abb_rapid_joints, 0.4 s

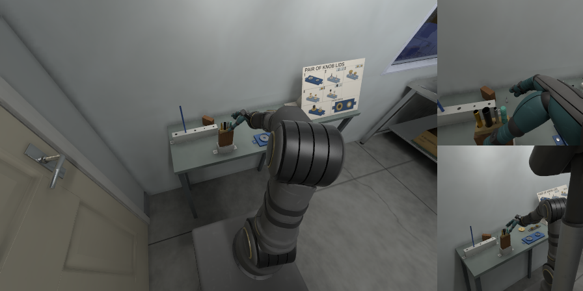R joints 8 7 -18 122 86 34 -49, 515 -69 965, 34 63 -70, 87 -49 -2, 81, tips 12 -9 104, 18 86 105, 4 89 106. Torso joints 482. Camera 14 137 1450, 62 -18 -77, -28 -96 0
MoveAbsJ [8.1,7.0,-18.5,122.1,85.6,34.2,-48.6], vmax, fine, tool0;
g_MoveTo 80.6;
Set_thumb [12.5,-9.0,103.7];
Set_index [17.8,86.5,105.1];
Set_middle [3.5,88.6,105.5];
Set_torso [481.7];

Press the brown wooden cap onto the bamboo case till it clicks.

MoveAbsJ [0.6,10.9,-17.0,110.0,62.6,22.8,-19.1], vmax, fine, tool0;
g_MoveTo 59.8;
Set_thumb [12.6,1.4,104.1];
Set_index [17.8,76.0,105.6];
Set_middle [3.5,74.0,105.6];
